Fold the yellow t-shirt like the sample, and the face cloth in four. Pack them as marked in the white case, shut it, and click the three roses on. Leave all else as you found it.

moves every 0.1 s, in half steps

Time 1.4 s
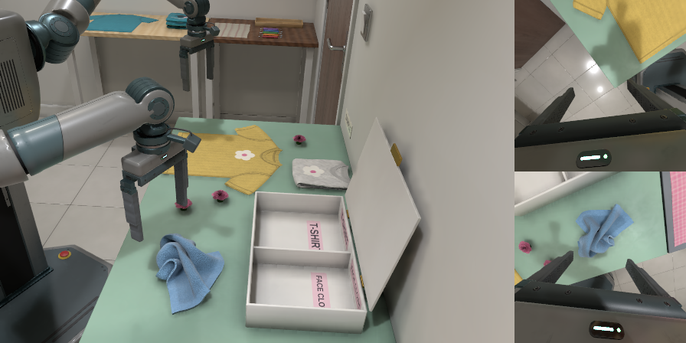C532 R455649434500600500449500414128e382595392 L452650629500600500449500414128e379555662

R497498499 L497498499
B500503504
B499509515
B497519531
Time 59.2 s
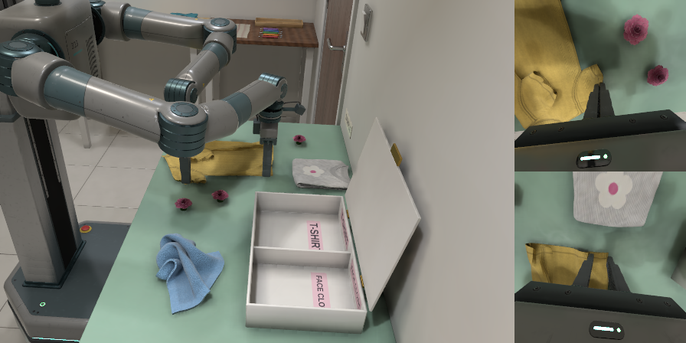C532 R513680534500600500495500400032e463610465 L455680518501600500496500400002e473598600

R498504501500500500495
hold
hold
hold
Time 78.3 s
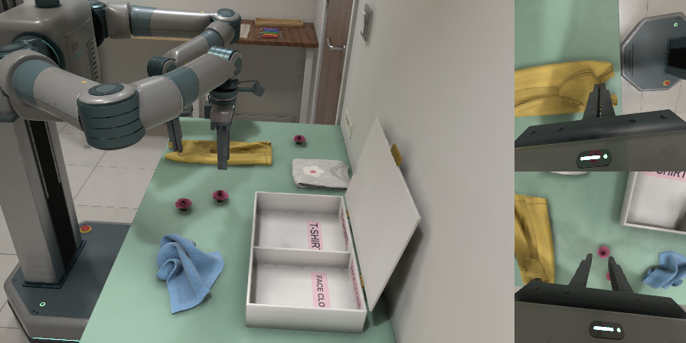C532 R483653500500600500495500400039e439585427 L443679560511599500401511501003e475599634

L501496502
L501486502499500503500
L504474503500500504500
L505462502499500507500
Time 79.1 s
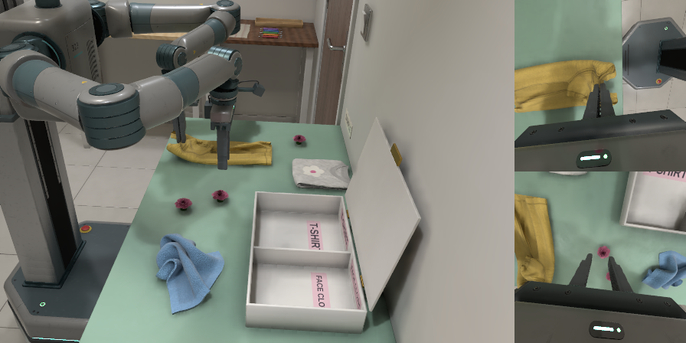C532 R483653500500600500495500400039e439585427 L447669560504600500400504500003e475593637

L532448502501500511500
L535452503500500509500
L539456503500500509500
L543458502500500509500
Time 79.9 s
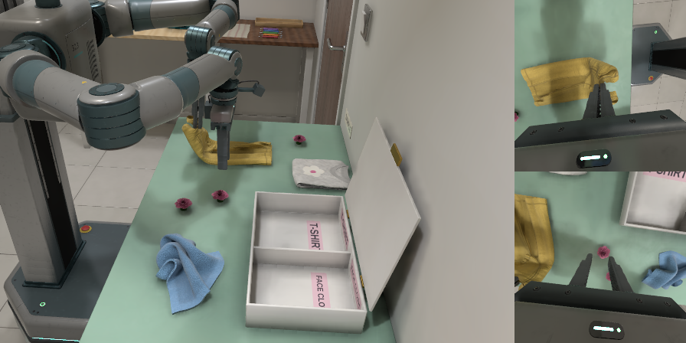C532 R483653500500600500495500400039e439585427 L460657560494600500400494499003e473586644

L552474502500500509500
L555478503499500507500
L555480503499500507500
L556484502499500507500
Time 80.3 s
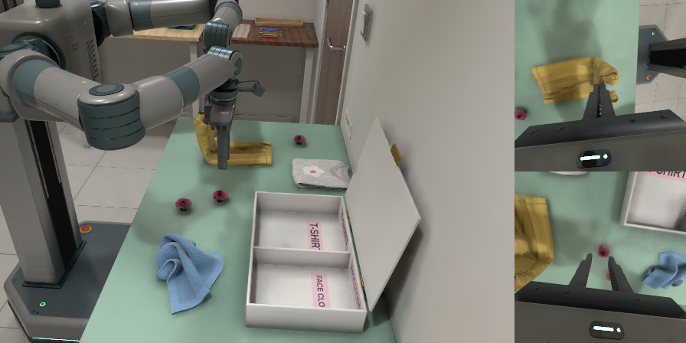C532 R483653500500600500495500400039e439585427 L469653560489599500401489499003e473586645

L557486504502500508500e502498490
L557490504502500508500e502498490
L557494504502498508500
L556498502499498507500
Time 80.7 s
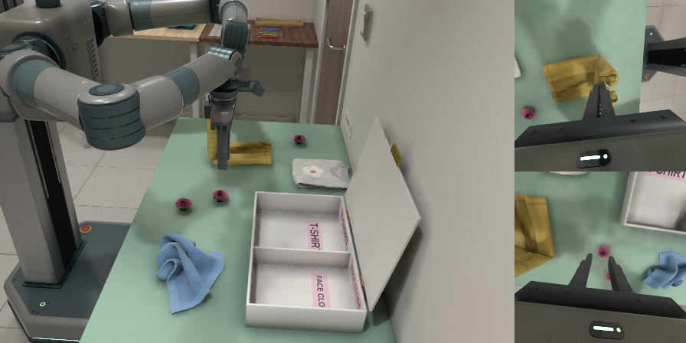C532 R483653500500600500495500400039e439585427 L478652560484599501401484499003e473585643

L556500502499498507500
L557502504499500507500
L559504503502500508500
L557508504502500508500
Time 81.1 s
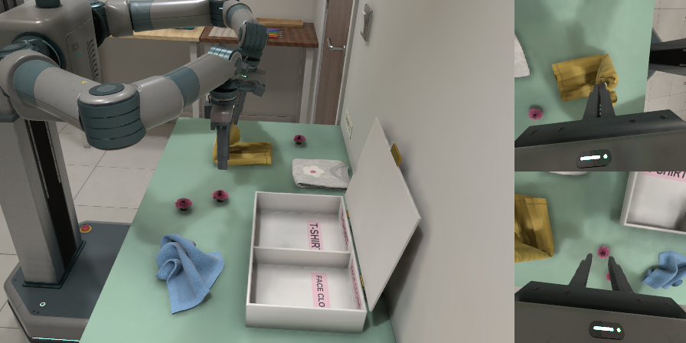C532 R483653500500600500495500400039e439585427 L487653560479598501402479498003e474587641

L556512502502500508500
L555518503499500507500
L553522504499500507500
L550524503500498509500
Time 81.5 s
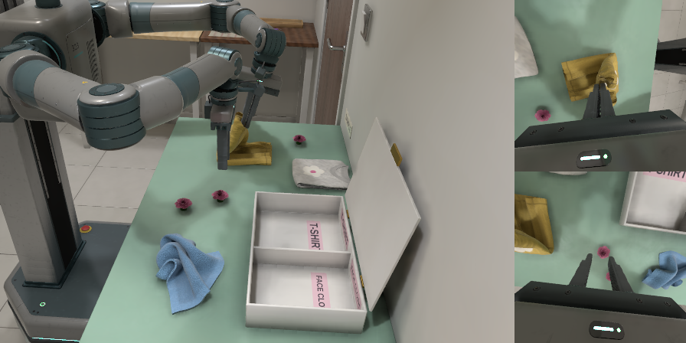C532 R483653500500600500495500400039e439585427 L496656560474597501403475498003e475590636

L547528502500498509500
L546534503500498509500
L541538503500500509500
L539542503500500509500e505526451
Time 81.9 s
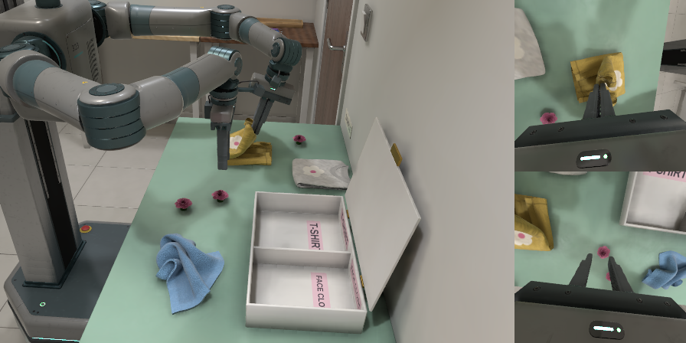C532 R483653500500600500495500400039e439585427 L504661560469595501405469497003e475594631

L532546502501500511500
L528548502502500510500
L521548501502500508500
L514546502502500508500
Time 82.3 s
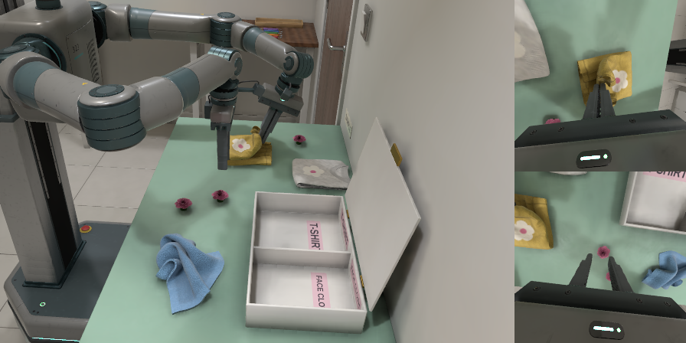C532 R483653500500600500495500400039e439586427 L508669560463593502407464497003e476599623

L507542501501498506500
L504534503501498506500
hold
L499510503499500503500
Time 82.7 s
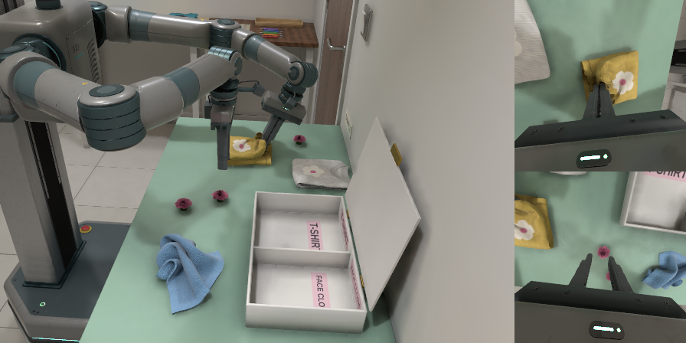C532 R483653500500600500495500400039e439586427 L509674560460592502408461496003e475603619

hold
L496500502
hold
hold
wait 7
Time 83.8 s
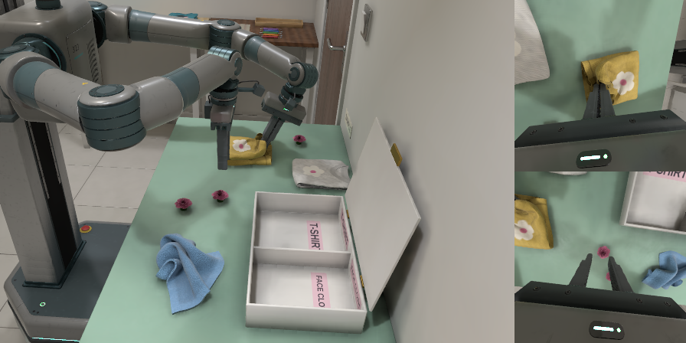C532 R483653500500600500495500400039e439586427 L509674560460592501408460496003e475604619

L499496503500500491510
L499496503500500480517
L501494502499500474500
L501494502499502470508
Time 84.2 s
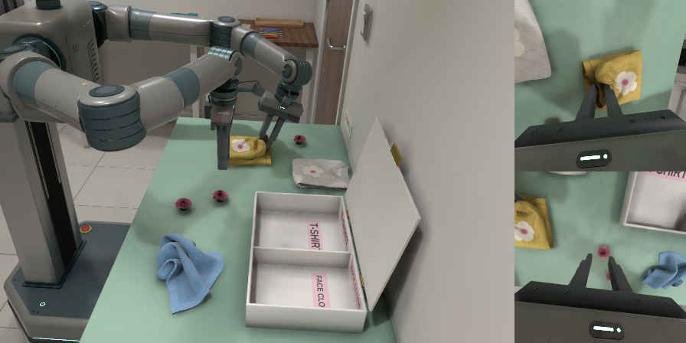C532 R483653500500600500495500400039e439586427 L510674560469595501405469497028e476602624

L501496502499502465500
L498496501499504461508
L498496501497506457500
L496496502495506458500
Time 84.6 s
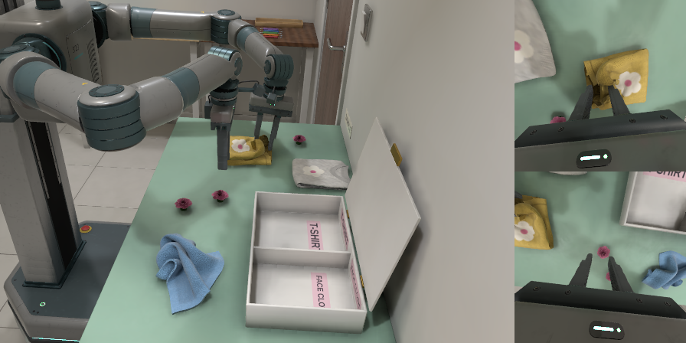C532 R483653500500600500495500400039e439586427 L510674560490599501401490499036e475599632

L496496502496506469500e497480537
hold
hold
hold
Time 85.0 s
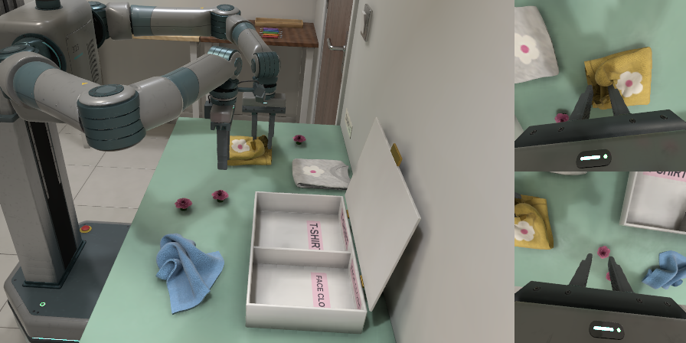C532 R483653500500600500495500400039e439586427 L510673560500600500400500501036e475596637

hold
hold
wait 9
L505498502499498494503
L512498501500498487504
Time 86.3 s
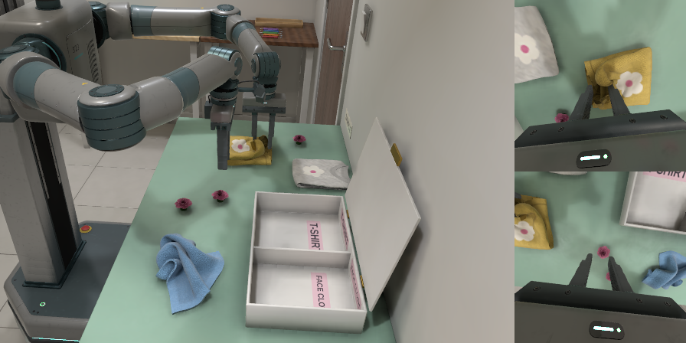C532 R483653500500600500495500400039e439586427 L510673560501600500400501501039e475596638

L522498500500498480500
L530498499500500476500
L538500502499500479500
L543500502499500483500
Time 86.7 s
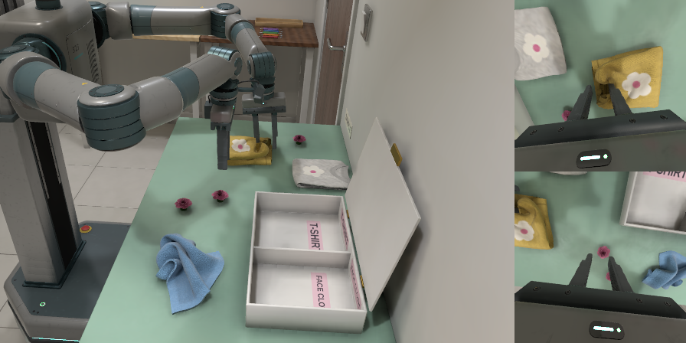C532 R483653500500600500495500400039e439586427 L514674560512599500401512500040e475595638

L543500502498500487500
L545498501499500489500
L545498501500500491500
L545498501500500491500
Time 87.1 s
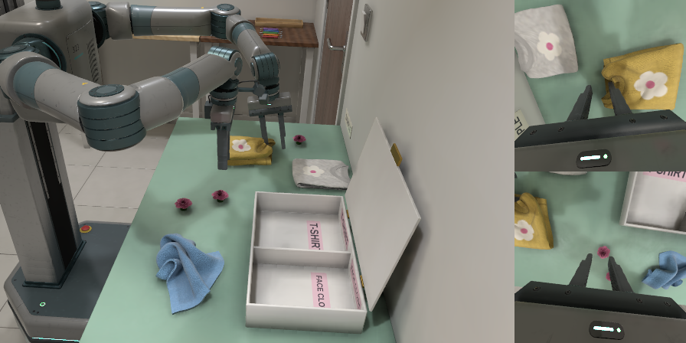C532 R483653500500600500495500400039e439586427 L521674560518598499402518500040e475596637

L543496502
L540494501
L534484502500500500500
L523476502499500503500
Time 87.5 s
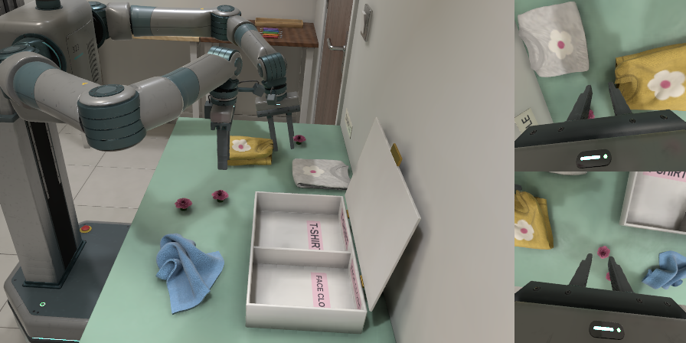C532 R483653500500600500495500400039e439586427 L528673559520598499402520500040e475596635

L512466501500500504500
L505460502499500507500
L500458500499500507500
L498458501501500506500e500480487
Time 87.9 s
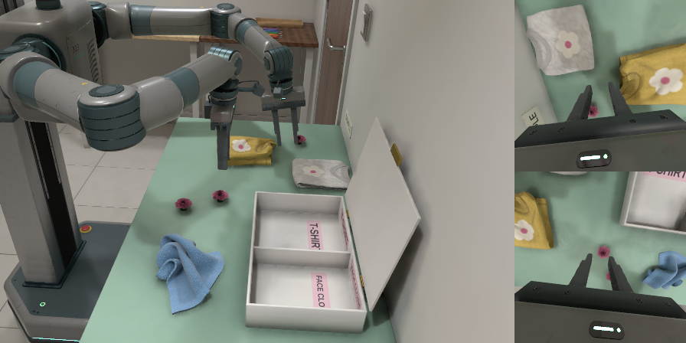C532 R483653500500600500495500400039e439586427 L530668559516599499401516500040e475594633

L498466501500500504500e502482486
L499472503e500484491
hold
L497490504501500502500
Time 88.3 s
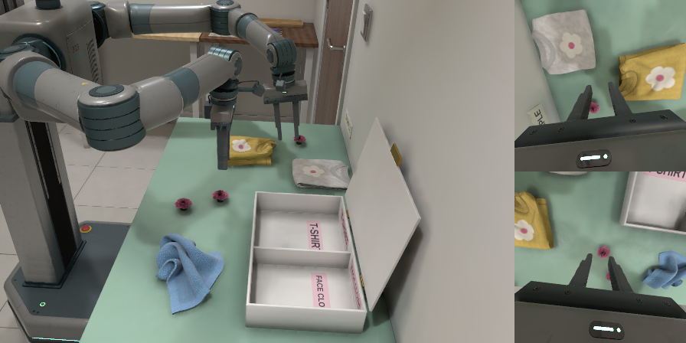C532 R483653500500600500495500400039e439586427 L530663559514599499401514500040e475591632

hold
hold
hold
L491498504498500501496
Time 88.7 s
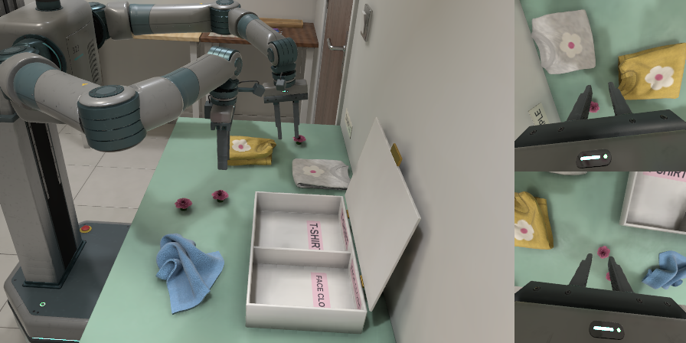C532 R483653500500600500495500400039e439586427 L530663559514599500401514500040e475590632

L483498506499500503489
L473498508500502504500
L463498511500502509489
L455500513501504511500
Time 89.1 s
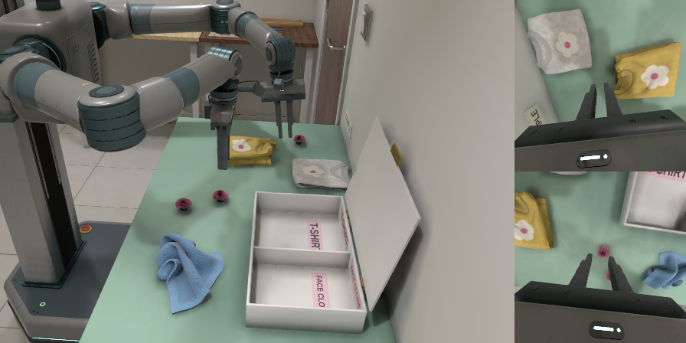C532 R483653500500600500495500400039e439586427 L527663560512599500401512501018e475590634

L449500513500504513489
L447504514501504515500
L450508511500504518500
L459520506501504515500
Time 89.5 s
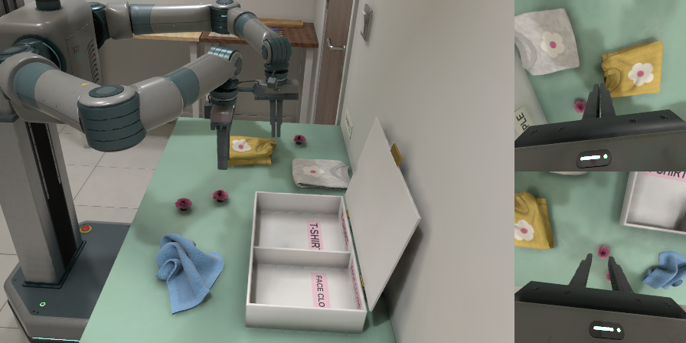C532 R483653500500600500495500400039e439586427 L519664562504600500400504503004e475592637

L470532501
L481538493e503520488
L489540485
L494530474
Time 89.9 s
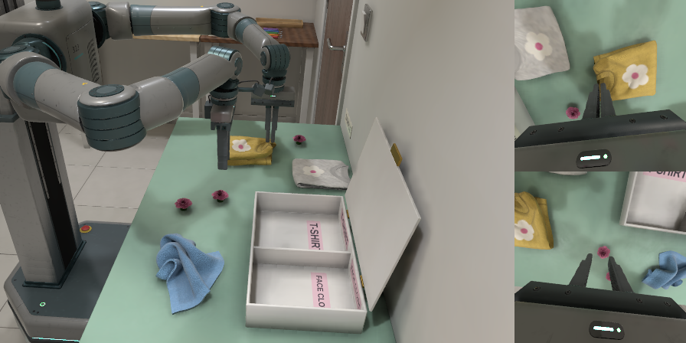C532 R483653500500600500495500400039e439585427 L516669562500600500400500504004e475594636

L496520464
L499512456
L500508453
L502510453
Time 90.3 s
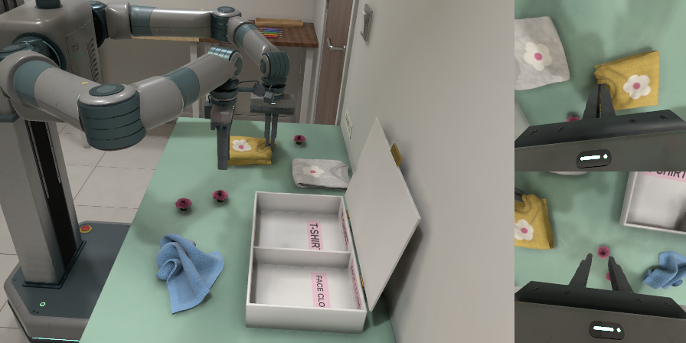C532 R483653500500600500495500400039e439585427 L516672555499600500400499504004e475596630

L503514454
L503514454
L502512453
L504504452
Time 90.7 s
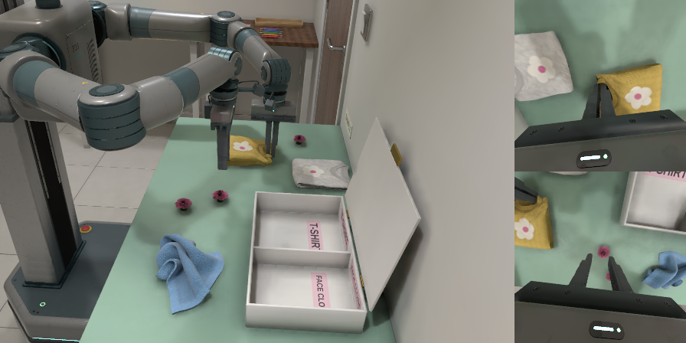C532 R483653500500600500495500400039e439585427 L516675548499600500400499504004e476598623

L503498450499500498506
L501488455
L496478460499500498505
L494468468e499480465
